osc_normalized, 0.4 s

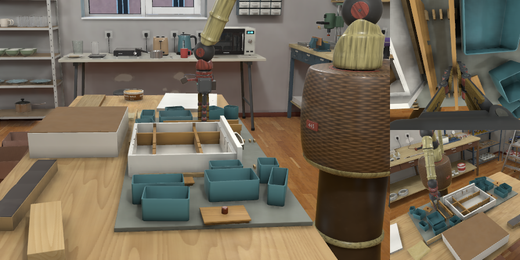R 410 -428 57, -1 -1 -100, -32 -95 1, 10. Base. Camera 1141 1201 509, -38 -89 -27, -92 39 0

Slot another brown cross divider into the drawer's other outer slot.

[0.003, 0.002, 0.190, -0.005, -0.009, 0.087, 1.00, 0.000, 0.000, 0.000]
